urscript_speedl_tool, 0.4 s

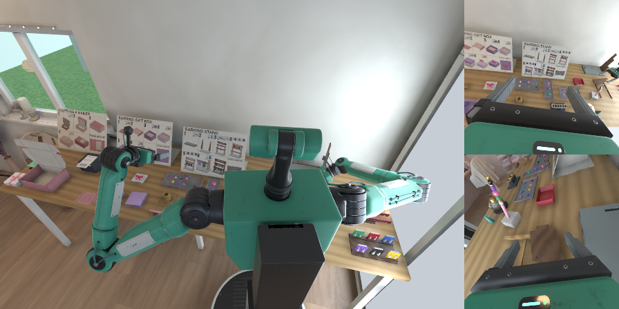R 434 1014 927, -83 55 -8, 3 19 98, 96. L -331 608 734, 27 53 80, 95 0 -33, 110. Base. Camera 1096, -1 65 76, 100 2 0

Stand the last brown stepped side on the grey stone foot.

speedl(in_tool([-0.070, 0.004, 0.071, -0.02, 0.00, -0.03]), a=5) # right
rq_move(33) # right
speedl(in_tool([0.000, 0.000, 0.000, 0.00, 0.00, 0.00]), a=5) # left
rq_move(0) # left
set_base([0.000, 0.000, 0.000])
